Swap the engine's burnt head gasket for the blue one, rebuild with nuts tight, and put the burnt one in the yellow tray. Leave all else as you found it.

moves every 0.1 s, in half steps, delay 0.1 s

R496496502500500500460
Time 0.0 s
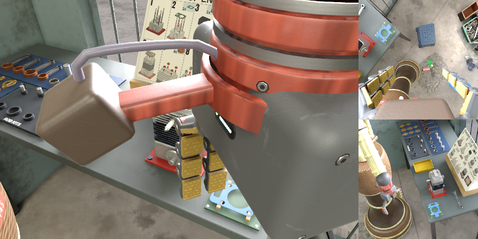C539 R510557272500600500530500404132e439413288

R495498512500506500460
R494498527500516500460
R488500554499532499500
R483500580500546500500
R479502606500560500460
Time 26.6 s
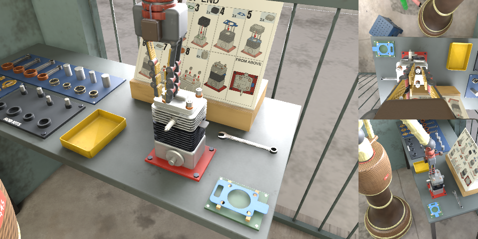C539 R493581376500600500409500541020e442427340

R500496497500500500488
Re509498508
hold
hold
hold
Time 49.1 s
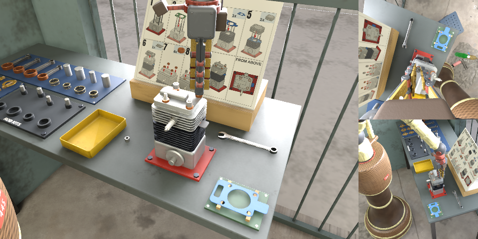C539 R513581381500600500500500400012e451434342

R498496496500372500500
R498496496500372500500
R497496494500372500500
R497496494499370499500
R497496494499370499500
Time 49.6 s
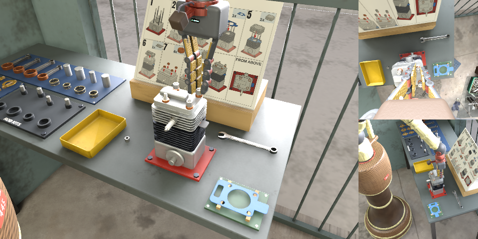C539 R513581381500600501589500455012e452434342

R498496496499372499500
R498496496499372499500
R498496496499372499500
R498496496499372499500
R498496496499372499500
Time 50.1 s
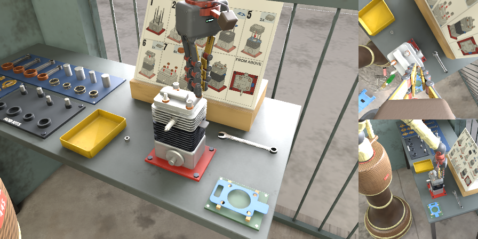C539 R512581381500600500580500560012e451434342

R498496496499370499500
R498496496499370499500
R498496496500398500510
R498496496500446500508
hold
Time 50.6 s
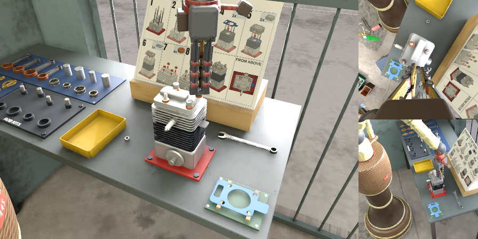C539 R512581381500600501493499600012e451434342

R498496496499498499500
hold
hold
R499496499500526500500
R499496499500572500500
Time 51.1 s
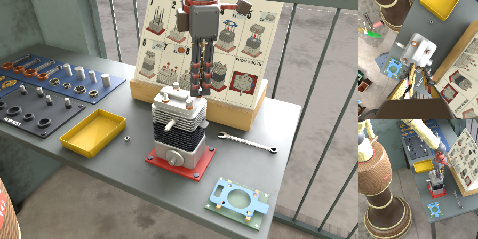C539 R512581380500600500491500600020e451434342

R500496497500610500500
R500496497500626500500
R500496497501628499500
R499496499501626499500
R497496497501626501500
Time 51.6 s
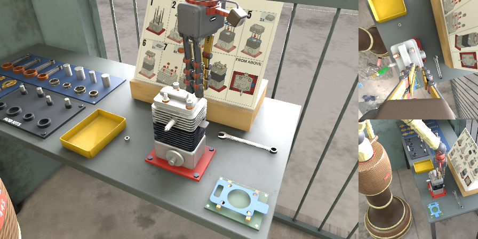C539 R513581380501600500576500564020e451434342

R497496497501626501500
R500498497500626500500
R500498497500626500500
R497496497500626500500
R497496497500626500500
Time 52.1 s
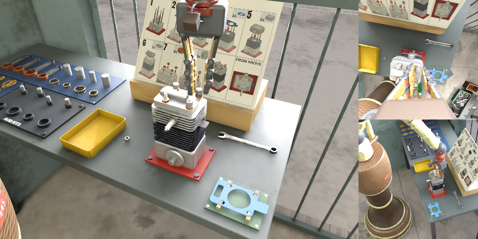C539 R512581380500600500588500453020e451434342

R497496497500626500500
R500496497501626499500
R500496497501626499500
R498496496501626501500
R497498497501628501500
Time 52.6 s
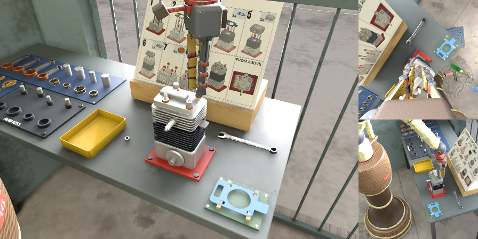C539 R512581380501600500510500400020e451434342

R499496499500628500500
R499496499500626500500
R497496497500626500500
R498496496501626499500
R498496496501626499500
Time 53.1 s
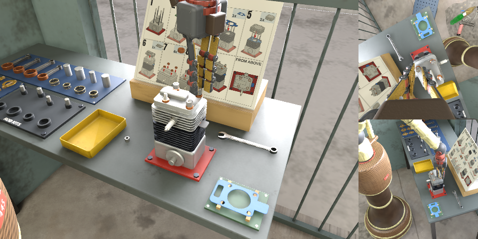C539 R512581380500600500411500455020e451434342

R500496497501626499500
R497498497501626501500
R499498499500600500500
R497496497500554500500
hold
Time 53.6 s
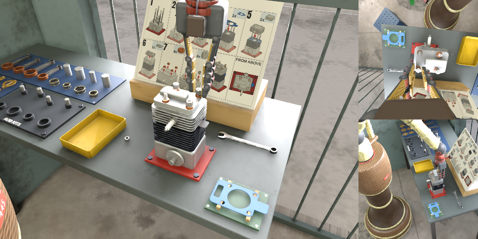C539 R512581380500600500408500539020e451434342

hold
hold
R500496497500500500488
hold
hold
hold
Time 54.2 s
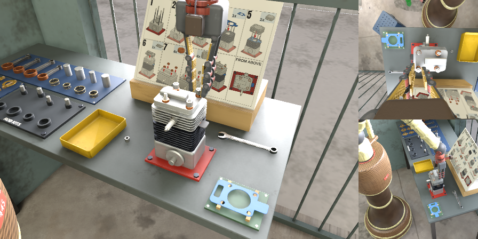C539 R512581380500600500409500542020e451434342

hold
hold
hold
hold
hold
